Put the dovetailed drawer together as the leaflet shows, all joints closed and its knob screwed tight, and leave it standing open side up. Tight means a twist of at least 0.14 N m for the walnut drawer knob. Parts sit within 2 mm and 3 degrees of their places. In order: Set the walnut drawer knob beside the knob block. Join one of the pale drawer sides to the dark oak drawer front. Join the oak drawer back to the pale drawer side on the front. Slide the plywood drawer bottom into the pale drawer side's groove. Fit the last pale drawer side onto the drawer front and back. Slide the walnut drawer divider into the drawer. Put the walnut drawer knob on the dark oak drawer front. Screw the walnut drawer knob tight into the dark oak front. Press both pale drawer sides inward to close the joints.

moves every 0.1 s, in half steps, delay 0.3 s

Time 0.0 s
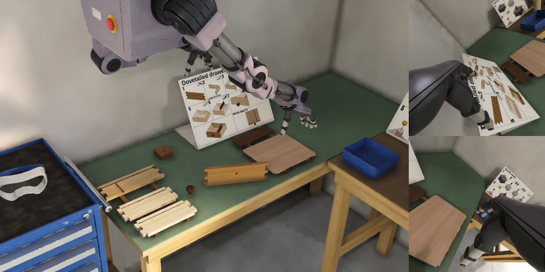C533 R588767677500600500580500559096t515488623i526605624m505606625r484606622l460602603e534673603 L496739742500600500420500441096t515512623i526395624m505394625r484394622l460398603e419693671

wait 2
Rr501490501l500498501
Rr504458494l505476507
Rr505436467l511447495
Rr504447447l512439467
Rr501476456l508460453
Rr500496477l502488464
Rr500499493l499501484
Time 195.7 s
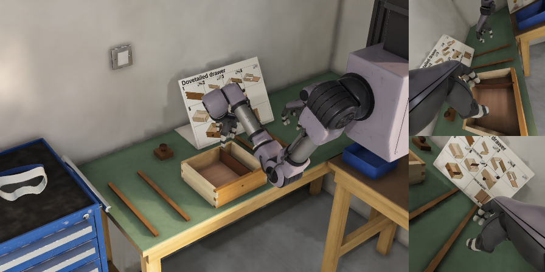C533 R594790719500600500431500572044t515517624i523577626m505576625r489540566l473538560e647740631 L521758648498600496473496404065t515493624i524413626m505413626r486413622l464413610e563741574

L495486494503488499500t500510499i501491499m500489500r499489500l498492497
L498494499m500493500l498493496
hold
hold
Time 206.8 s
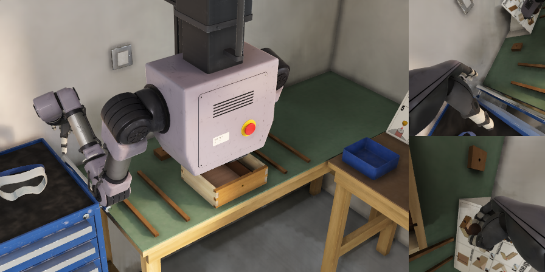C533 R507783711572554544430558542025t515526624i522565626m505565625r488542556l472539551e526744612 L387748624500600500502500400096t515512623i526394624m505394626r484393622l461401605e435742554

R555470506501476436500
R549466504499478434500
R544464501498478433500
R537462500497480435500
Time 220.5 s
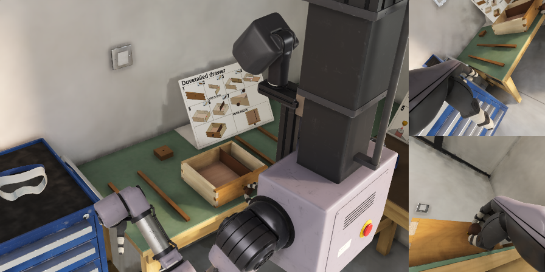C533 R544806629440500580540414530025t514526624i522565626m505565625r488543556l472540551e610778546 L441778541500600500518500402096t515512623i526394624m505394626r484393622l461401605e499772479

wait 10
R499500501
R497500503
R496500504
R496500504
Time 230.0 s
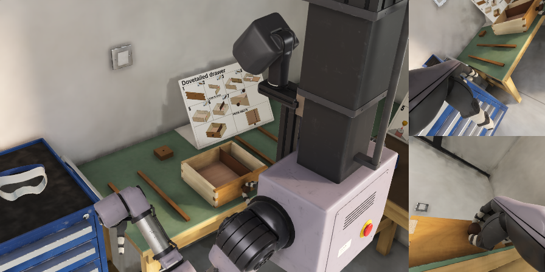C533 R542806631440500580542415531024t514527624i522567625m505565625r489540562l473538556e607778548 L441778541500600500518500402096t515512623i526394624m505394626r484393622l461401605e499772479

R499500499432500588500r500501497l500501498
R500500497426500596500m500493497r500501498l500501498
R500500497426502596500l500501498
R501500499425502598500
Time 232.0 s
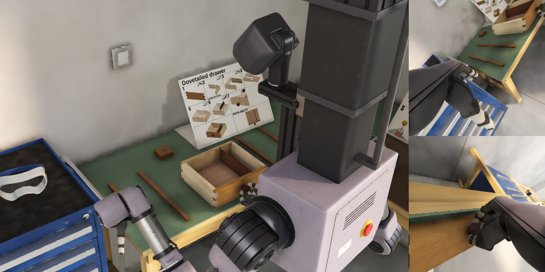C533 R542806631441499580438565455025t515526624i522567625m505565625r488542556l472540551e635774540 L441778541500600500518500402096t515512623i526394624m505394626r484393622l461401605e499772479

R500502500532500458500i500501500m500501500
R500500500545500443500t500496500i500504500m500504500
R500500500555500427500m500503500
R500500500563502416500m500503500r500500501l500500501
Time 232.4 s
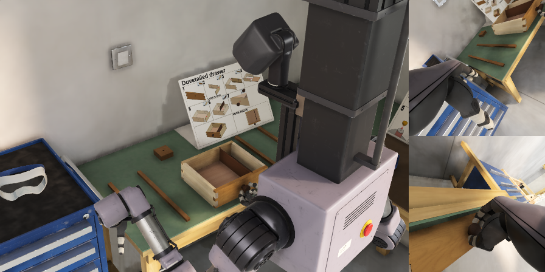C533 R542806631440500580442569456029t516524624i522568625m505567625r488542556l472540551e635773541 L441778541500600500518500402096t515512623i526394624m505394626r484393622l461401605e499772479

R500500500566504413500t500499500m500502500r500499505l500499504
R499502499565504415500m500502500r500497506l501498505
R500500500563502416500r500498507l501498506
R499500499562502420500r500499505
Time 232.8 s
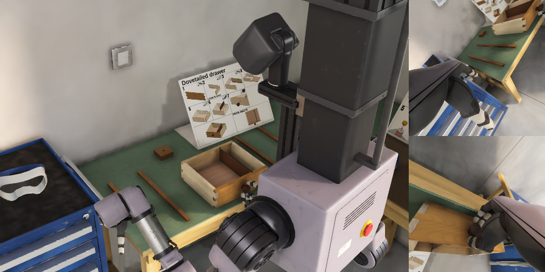C533 R543806631439500580482598487035t515521624i523572625m505570625r488542556l472540552e622778531 L441778541500600500518500402096t515512623i526394624m505394626r484393622l461401605e499772479

R499500499561502425500r500500504l500500503
R496500499561500425500l500500502
R496500499561500422500
R497502497565500418500
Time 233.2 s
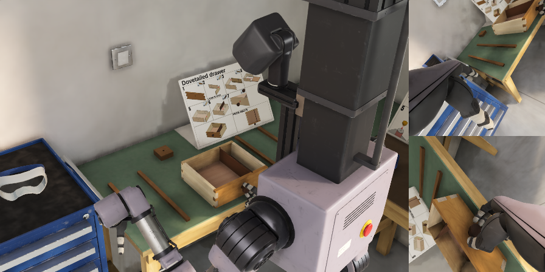C533 R543806631440500580538588528036t515521624i523572625m505572625r489540564l473538558e606779521 L440778541499600500518500402096t515512623i526394624m505394626r484393622l461401605e499772479

R497502497569500411500
R499502499574498406500
R499502501575498402500
R499502501575498402500
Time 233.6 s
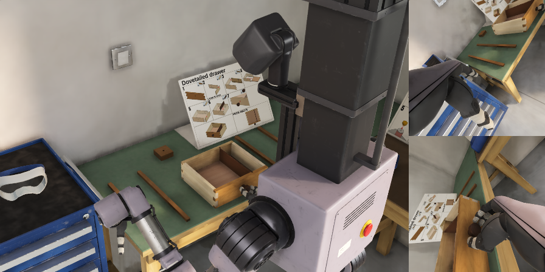C533 R542806631441500581575536555036t515521624i523572625m505572625r489540566l473538560e605780524 L440778541499600500518500402096t515512623i526394624m505394626r484393622l461401605e499772479

R500500500576498401500
R500502500568498412500t500503500i500496500m500497500
R501502501552498433500t500504500i500495500m500495500
R500502500533498457500t500504500i500495500
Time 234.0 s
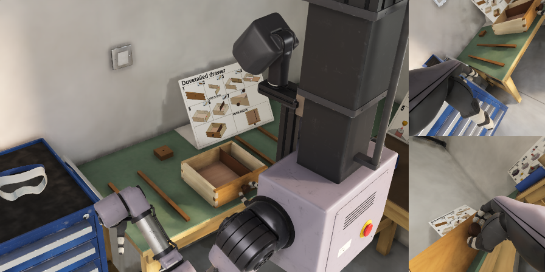C533 R542806631441500581571452552036t515521624i523572625m505572625r489540566l473538560e605780537 L441778541499600500518500402096t515512623i526394624m505394626r484393622l461401605e499772479

R500502500514498480500t500504500i500495500m500495500
Rt500503500i500499500m500499500
Rt500503501m500501500
Rt500499500i500497499m500499499
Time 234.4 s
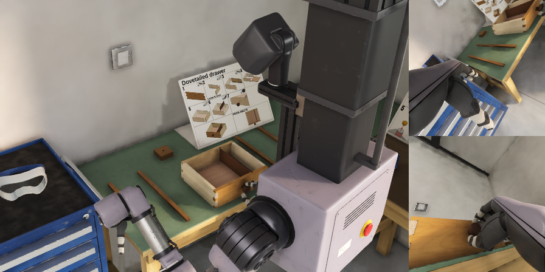C533 R542806631440500580541414530029t515525624i522568626m505568625r489540566l473538560e607778548 L441778542500600500518500402096t515512623i526394624m505394626r484393622l461401605e499772479

Rt500505499i499493499m500495499r500500499l500500499
Rt501511497i499490498m500491498r500500497l500500497
Rt501515496i499489497m500491497
R499500499500500500500t501514496r500500497
Rr500500497l500500498
Rl500500498
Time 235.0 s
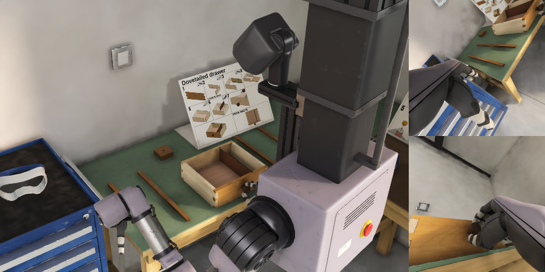C533 R542806631440500580540413530025t515527624i522567626m505566625r489540564l473538558e608778548 L441778541500600500518500402096t515512623i526394624m505394626r484393622l461401605e499772479

Ri499491498r500500497l500500498
Rr500501497l500500498
hold
Rr500501498l500501498
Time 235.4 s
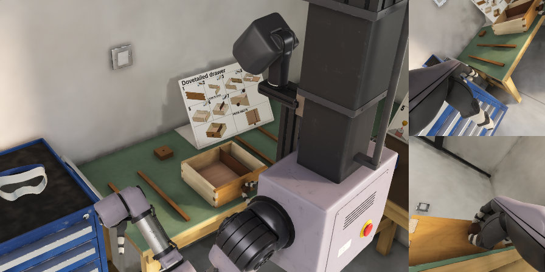C533 R542806631440500580540413530024t515527624i522567625m505566625r489540560l473538555e608778548 L441778541500600500518500402096t515512623i526394624m505394626r484393622l461401605e499772479

hold
Rr500501498l500501498
R499502499499500501500
R499502499494500508500
R499502499484500521500r500501500l500501499
R499500499467500543500
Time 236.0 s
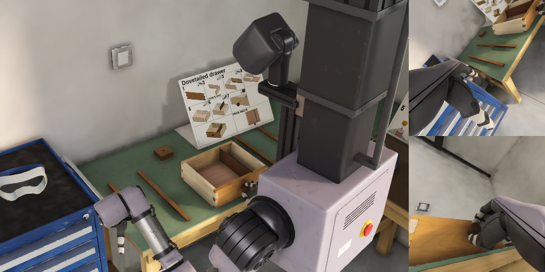C533 R542806631440500580540413530024t515528624i522567626m505566625r488541557l473539552e608778548 L441778541500600500518500402096t515512623i526394624m505394626r484393622l461401605e499772479

R499500499450500563500
R499500499437500581500
R499500499428500592500
R499502499425500598500
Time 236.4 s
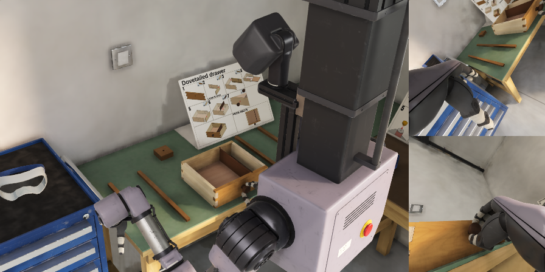C533 R542806631440499580557429542024t514528624i522567626m505566625r488543556l472540551e606779542 L441778541500600500518500402096t515512623i526394624m505394626r484393622l461401605e499772479

R500502500426500596500
R501500499425500595500
R501500499426500594500
R500500500434502587500
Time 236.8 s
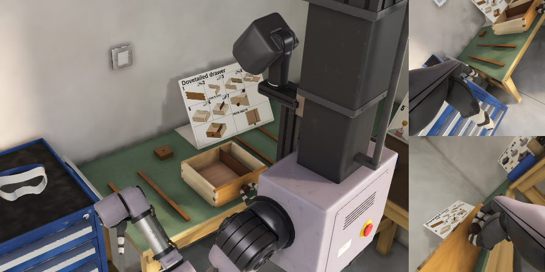C533 R542806631440500580580492560024t515528624i522567626m505566625r488543556l472540551e606780532 L441778541500600500518500402096t515512623i526394624m505394626r484393622l461401605e499772479

R500500500439502578500
R500500500441502574500
R500502500441500577500t503514496m500494498
R500502500441500577500
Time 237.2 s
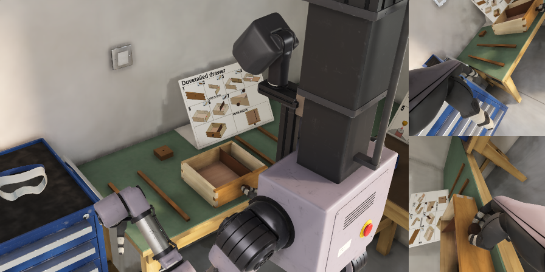C533 R542806631440499580554573541024t514527624i522566626m505565625r488543556l472540551e605779521 L441778541500600500518500402096t515512623i526394624m505394626r484393622l461401605e499772479

R500502500435500582500
R500502500431498587500
R501500501434498584500
R501502501437498581500
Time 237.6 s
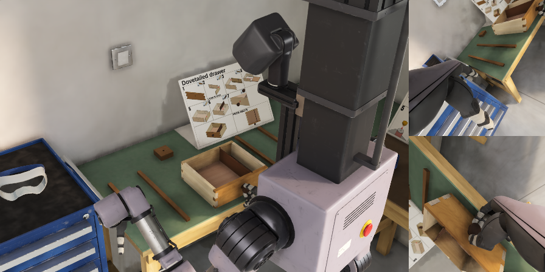C533 R542806631441499580512599510024t515527624i522566626m505565625r488543556l472540551e610779522 L440778541500600500518500402096t515512623i526394624m505394626r484393622l461401605e499772479

R501502501442498573500t502509498i500494499m500496499
R501502501454498559500t500502500i500499500m500499500
R501502501465498542500t500499500i500501500m500501500
R503502503484500518500
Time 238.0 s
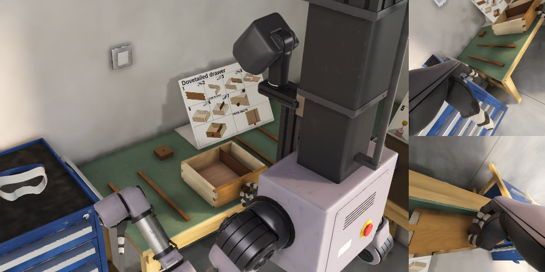C533 R542806631441499580449578463024t515527624i522566626m505565625r488543556l472540551e633774539 L441778541500600500518500402096t515512623i526394624m505394626r484393622l461401605e499772479

R503502503504500493500t500499500i500501500m500501500
R500502500526500464500i500501500m500501500
R500500500542500443500t500496500i500503500m500504500
R500500500553500429500t500496500i500504500
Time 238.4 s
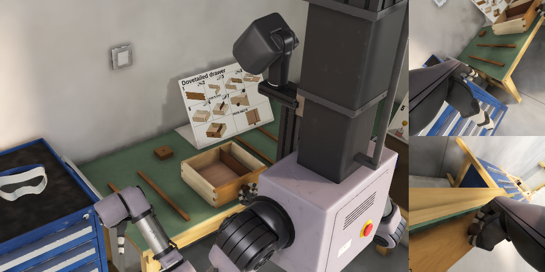C533 R542806631440500580433555450027t515525624i522568626m505567625r488543556l472540551e639771545 L441778541500600500518500402096t515512623i526394624m505394626r484393622l461401605e499772479

R500502500565502418500t500497500
R500500500568502412500t500499500i500502500m500502500r500498504l500499504
R499500499566504413500r500499505l501498505
R500500500565504418500r500499505l501498507
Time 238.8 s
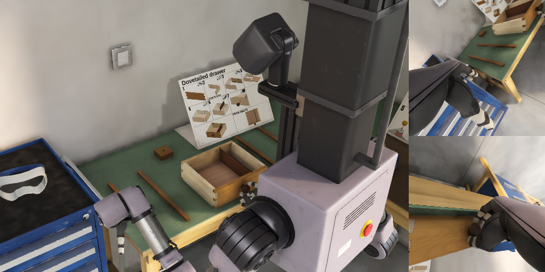C533 R543806631439500579465590473035t515522624i523571626m505570625r488543556l472540551e623778532 L441778541500600500518500402096t515512623i526394624m505394626r484393622l461401605e499772479

R499500499562502420500r500499506
R499500499559502423500l500500503
R496500499559502423500
R496502499561500422500r500500502l500500501
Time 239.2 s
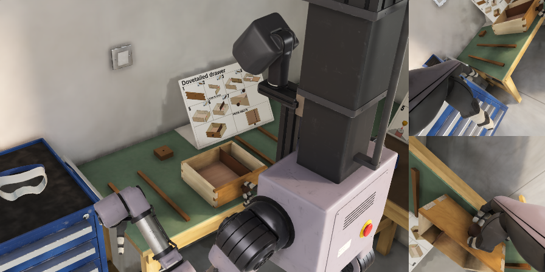C533 R543806631440500580516598512036t515521624i523572626m505572625r488541561l473538556e609779522 L440778541499600500518500402096t515512623i526394624m505394626r484393622l461401605e499772479

R497502497563498419500
R499502499569498413500
R499502499574498406500
R497502500575498405500
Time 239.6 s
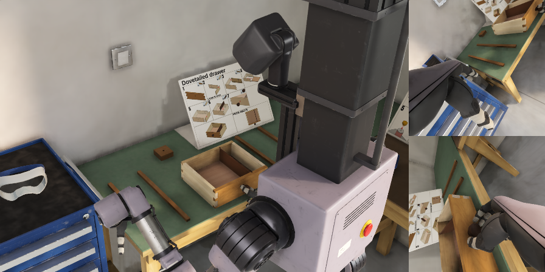C533 R542806631441501581563563546036t515521624i523572626m505572625r489540565l473538559e604780522 L440778541499600500518500402096t515512623i526394624m505394626r484393622l461401605e499772479

R499502501575498405500
R499500501575498402500
R500500500569498411500t500503500i500495499m500498500
R500502500556498426500t500505500i499493499m500495500
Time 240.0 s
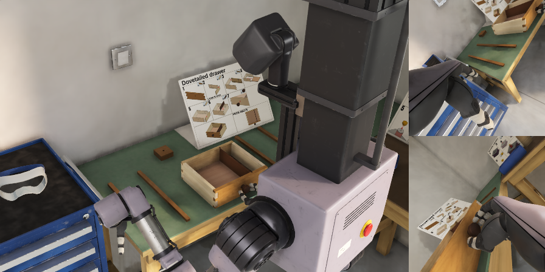C533 R542806631441500580578476558036t515521624i523572626m505572625r489540566l473537559e605780536 L440778541499600500518500402096t515512623i526394624m505394626r484393622l461401605e499772479

R501502501537498452500
R501502501519498476500t500504500i500498500m500495500
Rt500504500i500501500m500495500
Rt500501500m500501500
